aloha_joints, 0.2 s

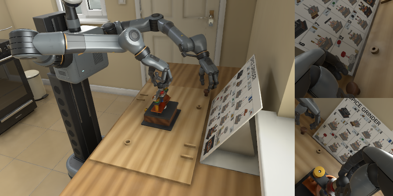R joints 110 70 -97 116 82 -53 57, 599 -80 190, -1 0 -100, 94 33 -1, 21, tips 16 29 123, 25 66 125, 6 66 125, -13 41 58. L joints 83 63 -84 86 90 -44 14, 715 193 75, 0 0 -100, -87 49 0, 41, tips 16 -18 124, 26 -76 125, 6 -76 125, -13 -40 66. Torso joints 584. Base. Camera 1003 -778 610, -48 71 -52, 85 53 -7
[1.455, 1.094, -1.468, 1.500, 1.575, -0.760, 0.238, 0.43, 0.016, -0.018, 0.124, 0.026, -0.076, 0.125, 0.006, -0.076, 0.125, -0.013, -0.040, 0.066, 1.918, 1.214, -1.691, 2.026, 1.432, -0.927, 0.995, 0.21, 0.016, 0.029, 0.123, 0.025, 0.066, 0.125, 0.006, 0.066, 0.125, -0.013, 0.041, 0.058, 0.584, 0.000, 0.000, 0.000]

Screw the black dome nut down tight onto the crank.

[1.454, 1.095, -1.469, 1.502, 1.573, -0.758, 0.240, 0.43, 0.016, -0.018, 0.124, 0.026, -0.076, 0.125, 0.006, -0.076, 0.125, -0.013, -0.040, 0.066, 1.977, 1.098, -1.731, 2.019, 1.328, -1.204, 1.550, 0.05, 0.018, 0.033, 0.122, 0.025, 0.059, 0.123, 0.006, 0.063, 0.123, -0.013, 0.042, 0.058, 0.585, 0.000, 0.000, 0.000]
